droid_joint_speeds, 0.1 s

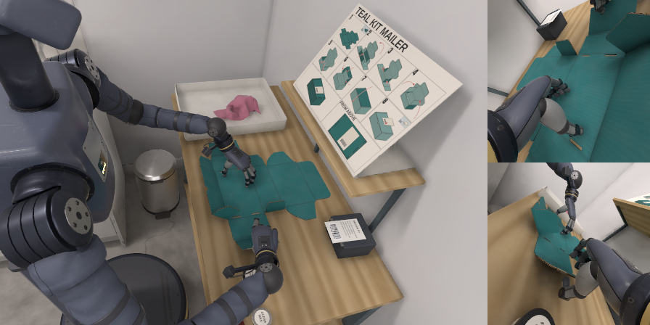R joints 20 33 -33 84 97 -52 -81, 510 -109 38, 22 40 -89, 16 89 44, 29, tips 16 16 107, 16 77 107, 6 44 74, -10 40 66, -21 39 60. L joints 18 33 -32 96 48 -58 -12, 511 164 16, -3 -5 -100, -77 64 -1, 82, tips 15 3 124, 21 -93 126, 4 -94 123, -12 -95 122, -28 -94 107. Torso joints 783. Base. Camera 258 -550 920, 24 64 -73, 96 -27 9

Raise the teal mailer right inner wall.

[0.18, -0.06, -0.26, 0.23, -0.47, 0.11, 0.63, 0.70, 0.000, 0.000, 0.000, 0.000, 0.000, 0.000, 0.000, 0.000, 0.000, 0.000, 0.000, 0.000, 0.000, 0.000, 0.000, 0.00, 0.00, 0.00, -0.01, 0.00, 0.00, 0.00, 0.19, 0.000, 0.000, 0.000, 0.000, 0.000, 0.000, 0.000, 0.000, 0.000, 0.000, 0.000, 0.000, 0.000, 0.000, 0.000, 0.000, 0.000, 0.000, 0.00]
